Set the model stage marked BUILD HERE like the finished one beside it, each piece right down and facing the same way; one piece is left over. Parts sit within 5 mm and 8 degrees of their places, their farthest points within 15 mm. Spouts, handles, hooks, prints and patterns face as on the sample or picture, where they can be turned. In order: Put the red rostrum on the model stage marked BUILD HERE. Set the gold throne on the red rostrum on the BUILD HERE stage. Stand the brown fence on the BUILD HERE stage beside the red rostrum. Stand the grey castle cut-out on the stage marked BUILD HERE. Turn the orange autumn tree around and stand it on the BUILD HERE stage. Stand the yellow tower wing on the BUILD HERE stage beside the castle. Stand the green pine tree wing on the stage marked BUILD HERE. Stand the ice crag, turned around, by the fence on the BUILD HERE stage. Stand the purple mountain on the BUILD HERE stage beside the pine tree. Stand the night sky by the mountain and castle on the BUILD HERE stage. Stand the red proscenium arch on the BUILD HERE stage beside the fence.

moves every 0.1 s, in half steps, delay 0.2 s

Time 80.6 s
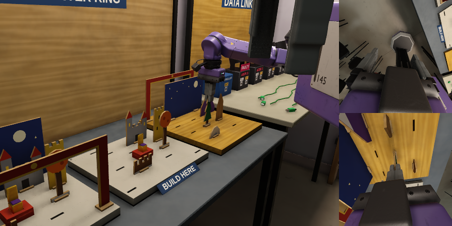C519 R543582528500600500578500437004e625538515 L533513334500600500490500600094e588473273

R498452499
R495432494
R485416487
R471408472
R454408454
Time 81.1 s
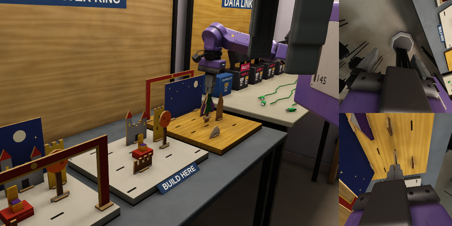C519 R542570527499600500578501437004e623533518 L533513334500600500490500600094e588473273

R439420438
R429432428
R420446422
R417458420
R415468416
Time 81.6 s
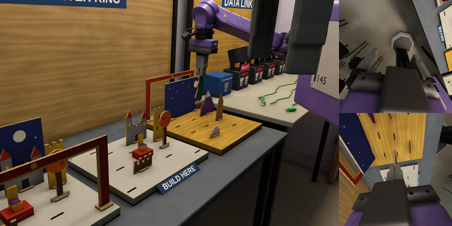C519 R528552513500600501578500437004e607524525 L533513334500600500490500600094e588473273

R414474415
R415480413
R412486414
R412490414
R410494413
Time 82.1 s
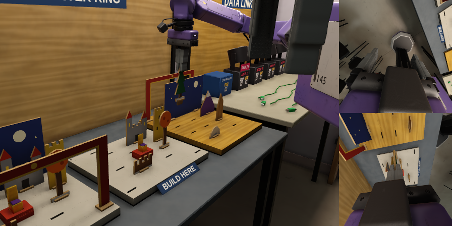C519 R508546493501600501578500437004e583510526 L532513334500600500490500600094e588473273

R411498411
R411502411
R410506413
R410510413
R409514414
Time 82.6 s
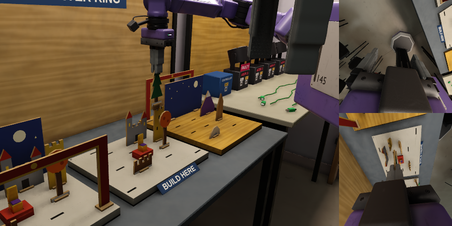C519 R488545473501600501578500437004e560495515 L533513334500600500490500600094e588473273

R411520415
R412530417
R416540419
R422554424499502502500
R429566431
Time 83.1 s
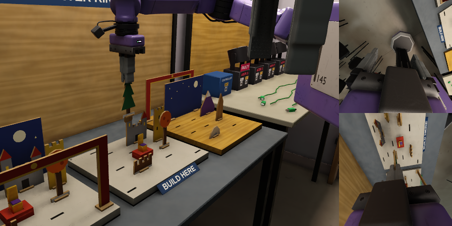C519 R467552451501600501578500437004e539493496 L532513334500600500490500600094e588473273

R441578445
R455584463
R471580479
R484570491
R494554498
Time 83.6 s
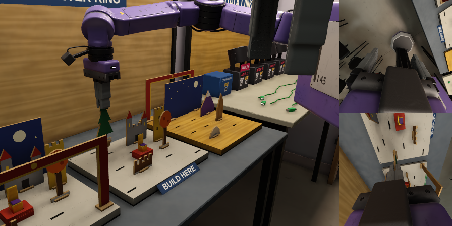C519 R456569440501600500577500437004e529501480 L532513334500600500490500600094e588473273

R499538502499500502500
R499524502
hold
hold
hold
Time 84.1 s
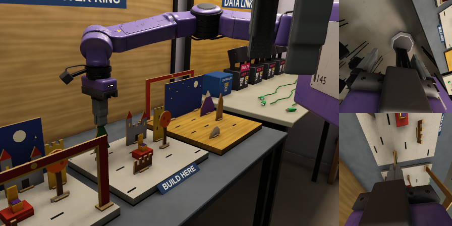C519 R455576440500600500577500437004e528506479 L532513334500600500490500600094e588473273

R502502501
R502504501
R502508501
R500512500
R500516500
R500518500
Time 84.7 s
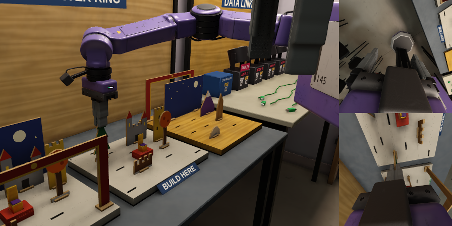C519 R455578440500600500577500437004e528506479 L533513334500600500490500600094e588473273

R500520500
R502522501
R500522500
R500522500
hold
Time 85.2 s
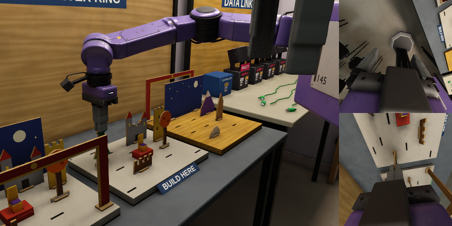C519 R455581440500600500577500437004e528509479 L533513334500600500490500600094e588473273

R502514501
hold
hold
R500508503
R500502503498500499526
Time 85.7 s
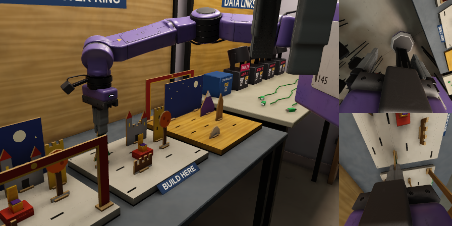C519 R455582440500600500577500437004e527509479 L533513333500600500490500600094e588473273

R500500500
R500500500
hold
R500496500
R500488500
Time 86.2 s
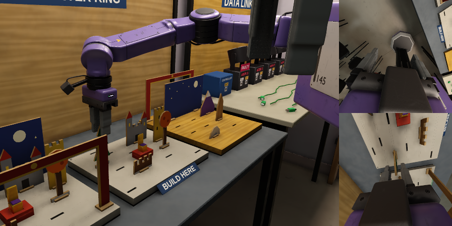C519 R455582440500600499577499437030e528509479 L532513334500600500490500600094e588473273

R502478501
R512466514
R526458526
R546458549
R563462566
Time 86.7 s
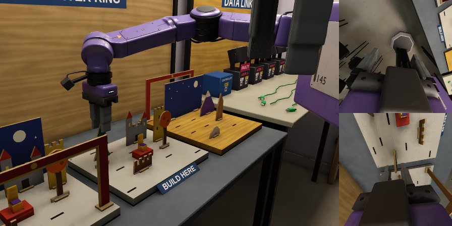C519 R456578441500600500577500437030e529505483 L532513333500600500490500600094e588473273

R579472582
R589480589501500498500
R593486593
R594490595
R594494595
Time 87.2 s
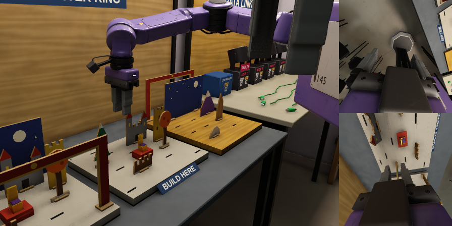C519 R472571458499600500577500437030e545501505 L532513334500600500490500600094e588473273

R594496595
R594498595
R594500595
R594502595
R592502594
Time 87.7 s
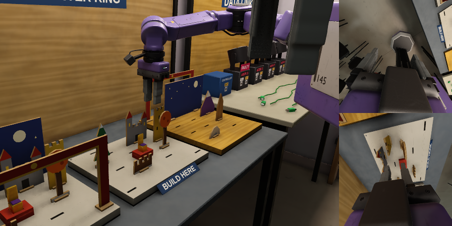C519 R493569480499600500577500437030e570506522 L533513334500600500490500600094e588473273

R594502595
R594504595e622556509
R594504595
R595506597
R593506597
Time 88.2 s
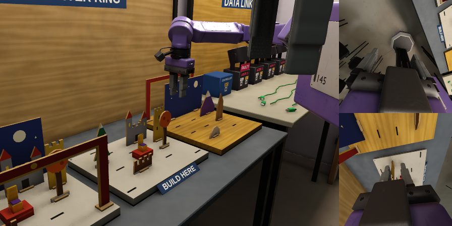C519 R515570502499600499577500437030e598519527 L533513334500600500490500600094e588473273

R593508597
R593510597
R595512597
R593516597
R592520594
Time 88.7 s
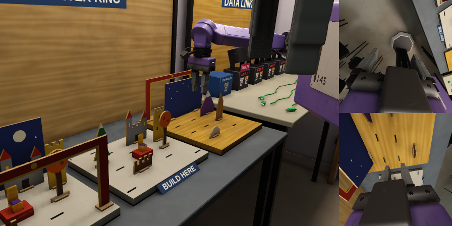C519 R535571524499600499577500437030e621524521 L533513334500600500490500600094e588473273

R584526586
R572532575
R553540556
R535544537
R519538519
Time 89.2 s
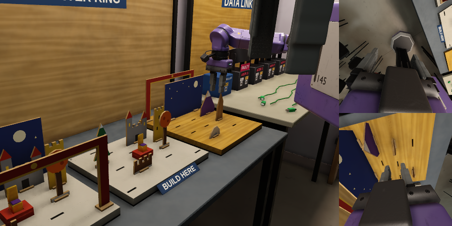C519 R554577543500600499577500437030e634525515 L533513334500600500490500600094e588473273

R507528507
R502516501
hold
hold
hold
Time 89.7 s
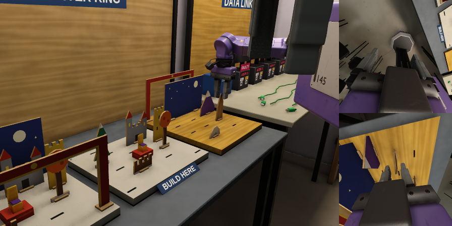C519 R558584547500600500577500437030e635526514 L533513334500600500490500600094e588473273

R500500500500500500470
hold
hold
hold
R500494500
R500486500
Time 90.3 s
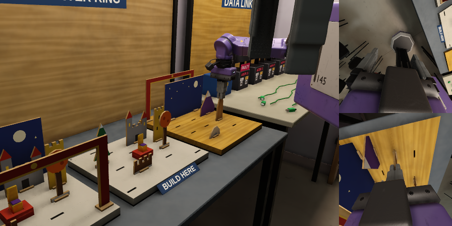C519 R558584547500600500577500437004e635526514 L533513334500600500490500600094e588473273

R501468498
R500450497500502500500
R497434493500510500500
R492426487500522500500
R488428479500534500500
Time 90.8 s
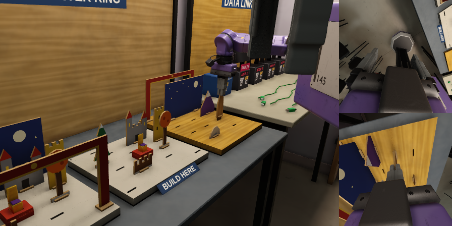C519 R558578547500600500577500436004e635523514 L533513334500600500490500600094e588473273

R486438472500540500500
R483448465500542500500
R479454460500544500500
R476462455498544499500
R474468451498544499500
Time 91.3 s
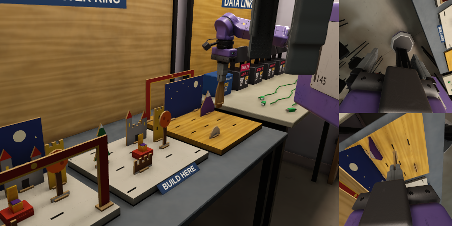C519 R555563541500600500556500417004e634521516 L533513334500600500490500600094e588473273

R473474448500544500500
R473478446500544500500
R471482444500542500500
R471486444500542500500
R471490444500544500500
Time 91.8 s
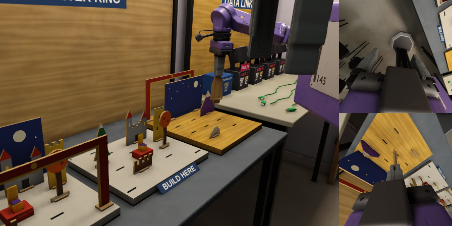C519 R549556529500600500523500403004e628523518 L533513334500600500490500600094e588473273

R471494444500544500500
R471496442500544500500
R471498442499544502500e459524509
R471498442499544502500e459522509
R471500442500542500500
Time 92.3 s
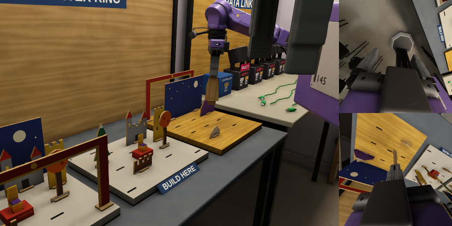C519 R541554515500600500485500401004e621526521 L533513334500600500490500600094e588473273

R470502443500542500500
R470504443500544500500
R471504442499544502500
R472506443499544502500
R471506444500544500500
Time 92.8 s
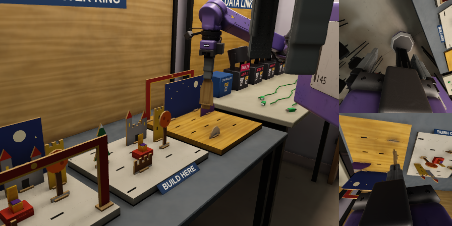C519 R535555503501600500455501411004e610529523 L533513334500600500490500600094e588473273

R468506445500544500500
R466506445500544500500
R464506447499544502500
R462506447499544502500
R460506449499544502500
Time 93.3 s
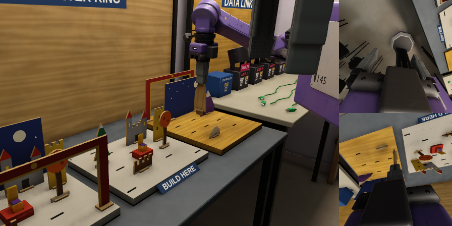C519 R528556489501600501427501432004e597528525 L533513334500600500490500600094e588473273

R458506452499544502500e448452507
R457506454499544502500e451432506
R455508453499544502500
R452506453499544502500
R451506455497544500500e441410486
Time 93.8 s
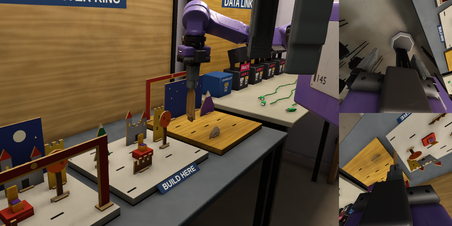C519 R518558477501600501407501464004e584515526 L533513334500600500490500600094e588473273

R449506458497544500500e439420478
R450508456497544500500e438434473
R449506458499544502500e439442468
R449508458499542502500e440454466
R447508457499542502500e441462465
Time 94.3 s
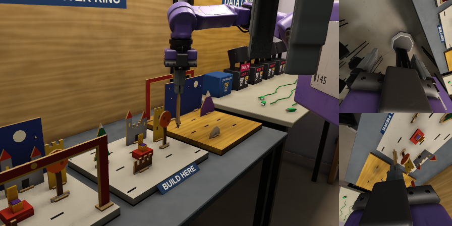C519 R508559468501600501400501496004e570496521 L532513334500600500490500600094e588473273

R447508457499544502500
R449510458499544502500
R449510458499544502500
R450510456499542502500
R447512457499542502500
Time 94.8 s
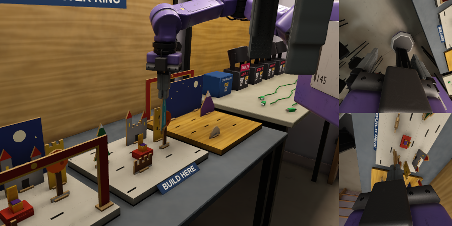C519 R496561459501600501405501530004e557489511 L532513334500600500490500600094e588473273

R446514456499542502500
R439518451499538502500
R431524442499528502500
R426532439499516502500
R427540440
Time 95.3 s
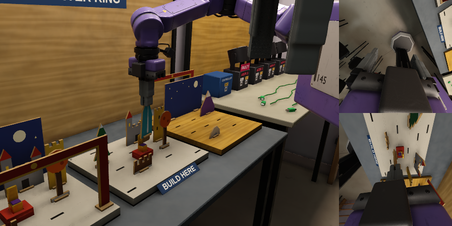C519 R482565447501600501421500561004e543488499 L533513334500600500490500600094e588473273

R439546451
R460548466
R479544482
R490536493
R497524498
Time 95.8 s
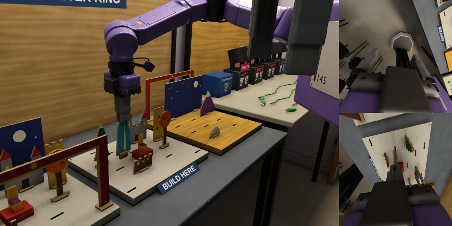C519 R470575437500600501423500563004e533494486 L532513333500600500490500600094e588473273

hold
hold
hold
hold
R502502501
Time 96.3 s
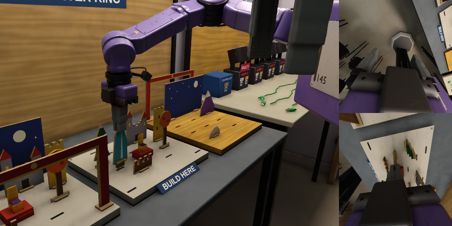C519 R469578437500600500422500563004e532496485 L532513334500600500490500600094e588473273

R500504500
R500508500
R500512500
R500516500
R500518500
R500518500
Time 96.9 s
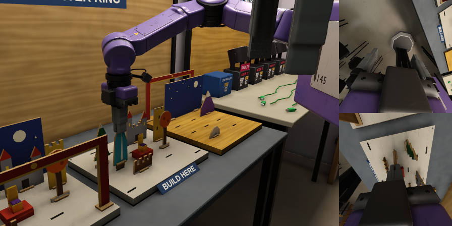C519 R469580437500600500422500563004e532497485 L532513334500600500490500600094e588473273

R502520501
R500522500
R500522500
R500516500
hold
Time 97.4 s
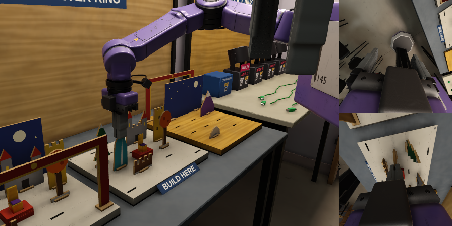C519 R469584437500600500422500563004e531499485 L533513334500600500490500600094e588473273

hold
hold
hold
R500508500
R500502500498500499527
R500500500
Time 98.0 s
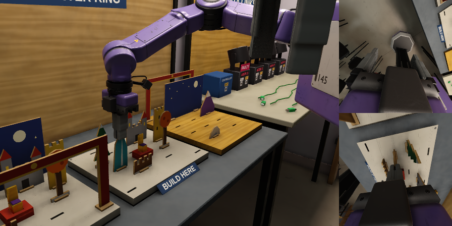C519 R469584437499600500422499563004e531499485 L533513334500600500490500600094e588473273

hold
hold
R502496501
R500488500
R500480503
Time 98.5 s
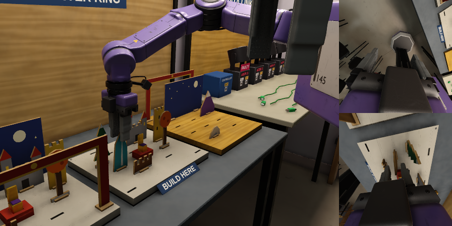C519 R469584437500600500422500563031e531499485 L533513334500600500490500600094e588473273

R504464508
R512452521
R528450543
R542456568
R555468587
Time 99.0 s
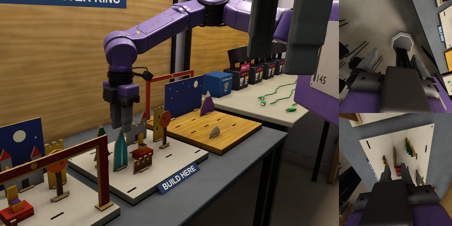C519 R471576440500600500422500563031e535494490 L532513333500600500490500600094e588473273

R563478600501500498500
R566488607
R567494608
R567500608
R567502608
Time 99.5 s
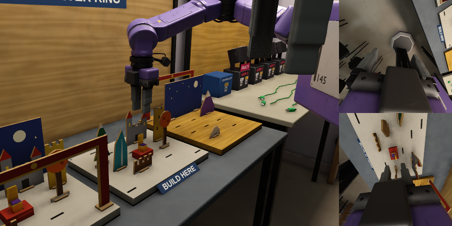C519 R486571465499600500422500563031e552493509 L532513334500600500490500600094e588473273

R567504608
R569504609
R569504609
R568504607
R568504607
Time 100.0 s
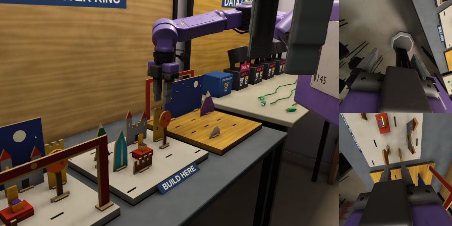C519 R502571491499600499422500563031e576505524 L533513334500600500490500600094e588473273

R568504607
R569504609
R568504611
R569504612
R569502612
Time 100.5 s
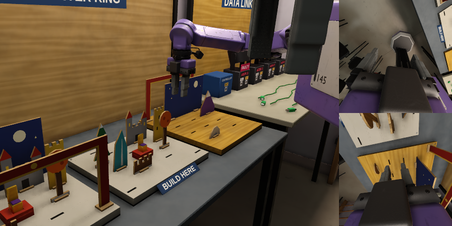C519 R515572513499600499422500563031e598528525 L533513334500600500490500600094e588473273

R569502612
R568502611
R569506609
R569508609
R569514609
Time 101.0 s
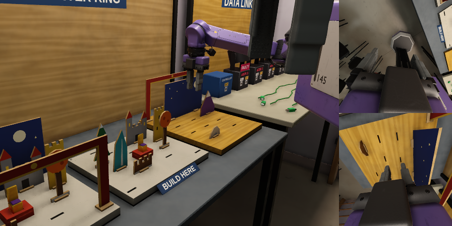C519 R532573540499600499422500563031e612532522 L533513334500600500490500600094e588473273

R564520606
R558530594
R550540578
R534546555
R520548534
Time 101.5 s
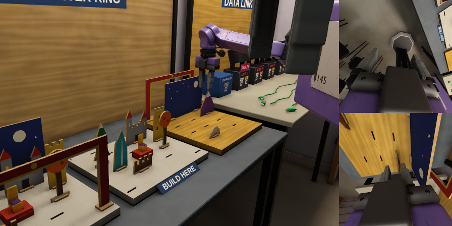C519 R544578560500600499422500563031e617532520 L533513334500600500490500600094e588473273

R508542516
R505530506
R502516501
hold
hold
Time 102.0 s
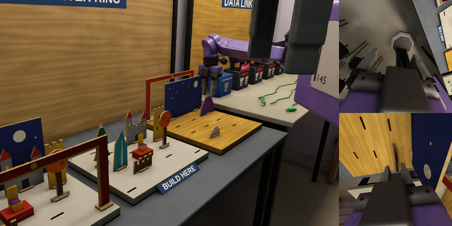C519 R547586564500600500422500563031e617535519 L532513334500600500490500600094e588473273

R500500500
hold
R500500500500500500470
hold
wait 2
R500498500
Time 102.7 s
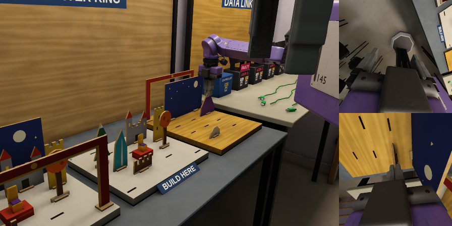C519 R546587564500600500422500563004e617535519 L533513334500600500490500600094e588473273

R500490500
R500478500
R500458500
R498438499
R493418490
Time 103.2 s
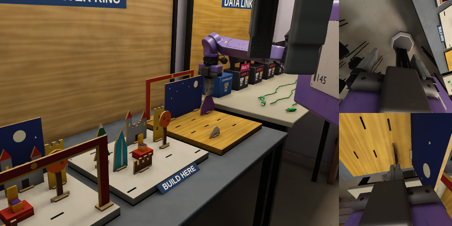C519 R546583565500600500422500563004e618534520 L532513334500600500490500600094e588473273

R482406480
R467408461
R452420443
R435440426
R425456416
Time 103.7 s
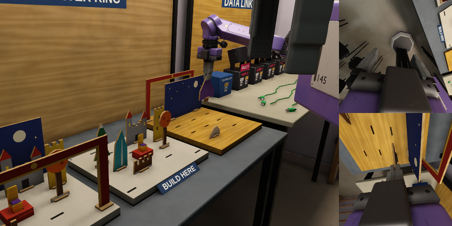C519 R540562557500600500422500563004e615526523 L533513334500600500490500600094e588473273

R418470408
R418474406
R417478403
R417478403
R417478403
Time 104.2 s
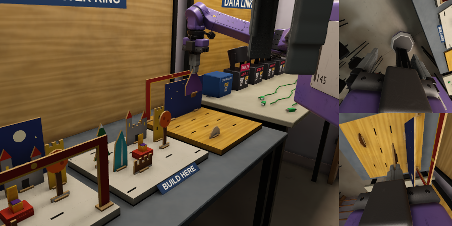C519 R523556537500600500422500563004e603522526 L532513334500600500490500600094e588473273

R416478404
R416480404
R418480406
R418478406
R416478404
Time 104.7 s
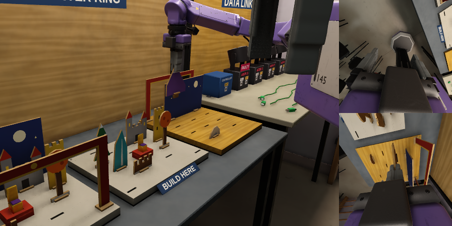C519 R504551515501600500422500563004e585512526 L532513334500600500490500600094e588473273

R416478404e408442470
R415480403
R415480403
R415478403
R416478404
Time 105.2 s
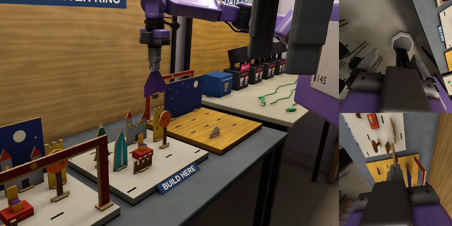C519 R485546493501600500422500563004e564499519 L532513334500600500490500600094e588473273

R416478404
R416482404
R417488407
R424504415
R434524427
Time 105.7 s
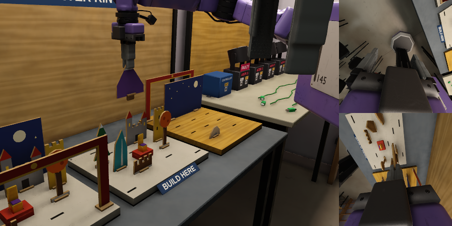C519 R467542471501600500422501563004e544492501 L533513334500600500490500600094e588473273

R450552446
R464574461
R480598480
R490612493
R497614500
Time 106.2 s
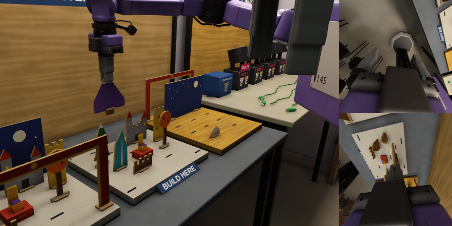C519 R456554458501600500422500563004e534497489 L532513334500600500490500600094e588473273

R499604502
R499586502
R502568501
R502548501
R502532501
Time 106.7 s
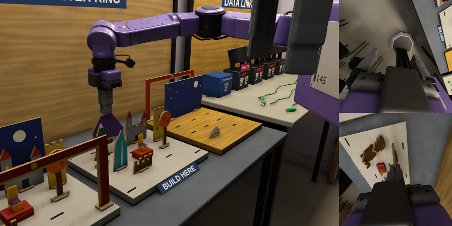C519 R455576458500600500422500563004e532507489 L532513334500600500490500600094e588473273

hold
R500506500
hold
hold
hold
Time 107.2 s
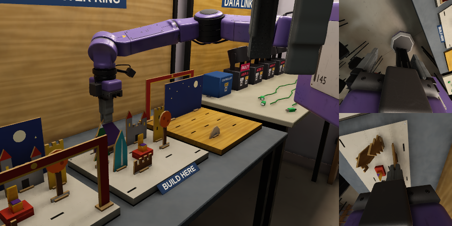C519 R455581458500600500422500563004e532509489 L532513334500600500490500600094e588473273

R500502500
R500504500500498500500
R498508499
R498512499
R500516500
R500518500
